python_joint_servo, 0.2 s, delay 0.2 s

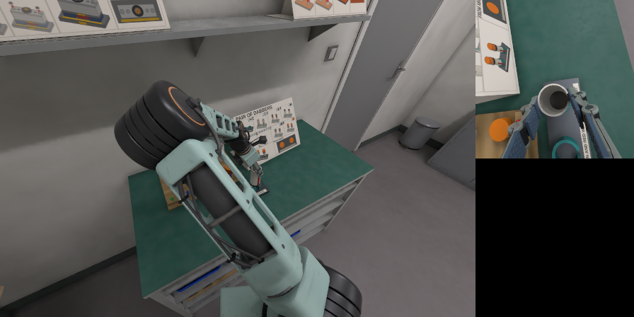R joints -55 47 -55 110 26 32 52, 546 10 145, 23 -35 -91, -86 -52 -2, 46. Torso joints 396. Base. Camera 2 129 737, 72 -5 -69, -7 -100 0
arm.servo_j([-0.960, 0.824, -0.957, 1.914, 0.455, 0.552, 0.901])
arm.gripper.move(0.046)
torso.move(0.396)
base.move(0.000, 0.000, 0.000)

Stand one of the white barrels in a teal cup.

arm.servo_j([-0.944, 0.840, -0.936, 1.916, 0.466, 0.531, 0.899])
arm.gripper.move(0.041)
